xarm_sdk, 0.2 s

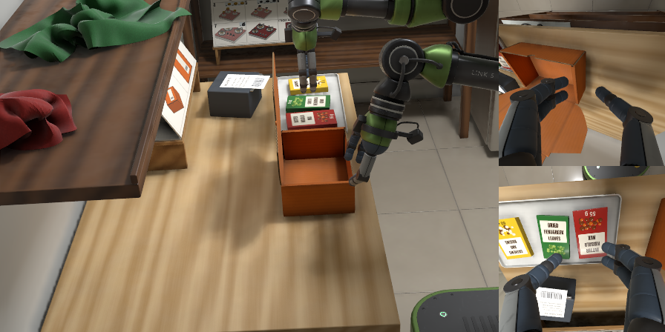R 482 -270 113, -1 0 -100, -3 100 0, 59, tips 0 -39 145, 12 37 147, -12 37 147. L 410 178 135, 32 -34 -88, 12 94 -32, 40, tips 0 29 146, 12 -28 147, -12 -28 147. Base. Camera 525 1422 912, 6 -85 -52, -100 -2 -8
right.set_servo_cartesian([481.5, -269.6, 112.8, 179.9, -0.4, -178.5])
right.set_gripper_position(395)
right.move_thumb(0.0, -38.5, 145.4)
right.move_index(11.5, 37.1, 146.6)
right.move_middle(-11.5, 37.2, 146.8)
left.set_servo_cartesian([410.1, 178.4, 135.0, -160.0, 20.2, -179.9])
left.set_gripper_position(271)
left.move_thumb(0.0, 29.3, 145.8)
left.move_index(11.5, -28.0, 146.7)
left.move_middle(-11.5, -28.0, 146.6)
base.move(0.0, 0.0, 0.0)

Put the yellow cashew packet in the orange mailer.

right.set_servo_cartesian([483.6, -342.6, 101.8, 180.3, -0.2, -177.5])
right.set_gripper_position(465)
right.move_thumb(0.0, -41.5, 145.4)
right.move_index(11.5, 41.1, 146.6)
right.move_middle(-11.5, 41.2, 146.8)
left.set_servo_cartesian([409.4, 178.3, 134.4, -159.9, 20.0, -179.9])
left.set_gripper_position(273)
left.move_thumb(0.0, 29.4, 145.7)
left.move_index(11.5, -28.5, 146.3)
left.move_middle(-11.5, -28.2, 146.6)
base.move(0.0, -0.1, 0.0)
